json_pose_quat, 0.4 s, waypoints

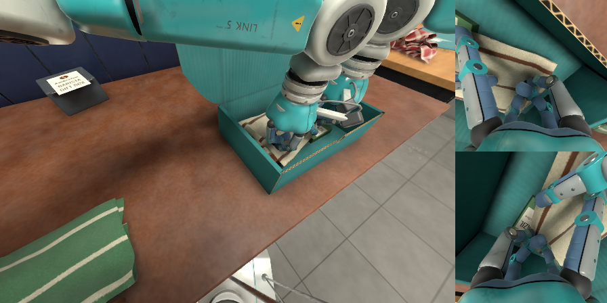R 448 -233 32, 2 1 -100, 93 36 2, 10, tips 0 0 119, 95 0 109, 0 23 126, 16 0 92. L 369 -110 33, 0 1 -100, -94 -35 -1, 0, tips 0 0 118, 95 0 110, 0 -8 121, 16 0 92. Base. Head 0 52. Camera 151 0 291, 61 0 -79, 0 -100 0
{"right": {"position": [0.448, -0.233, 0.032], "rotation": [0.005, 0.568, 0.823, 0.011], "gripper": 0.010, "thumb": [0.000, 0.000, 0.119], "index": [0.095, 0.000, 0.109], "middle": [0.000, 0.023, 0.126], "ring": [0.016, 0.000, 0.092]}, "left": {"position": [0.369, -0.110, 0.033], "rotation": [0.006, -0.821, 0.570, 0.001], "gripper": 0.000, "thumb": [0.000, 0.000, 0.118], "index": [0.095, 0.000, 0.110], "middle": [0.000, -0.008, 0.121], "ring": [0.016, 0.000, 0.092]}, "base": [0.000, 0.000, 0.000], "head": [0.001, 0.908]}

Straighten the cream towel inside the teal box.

{"right": {"position": [0.447, -0.235, 0.032], "rotation": [0.004, 0.568, 0.823, 0.008], "gripper": 0.000, "thumb": [0.000, 0.002, 0.118], "index": [0.097, 0.000, 0.108], "middle": [0.000, 0.013, 0.123]}, "left": {"position": [0.366, -0.114, 0.041], "rotation": [0.038, -0.821, 0.570, -0.015], "thumb": [0.000, -0.004, 0.115], "index": [0.097, 0.000, 0.108], "middle": [0.000, -0.002, 0.117]}, "base": [0.000, 0.000, 0.001]}
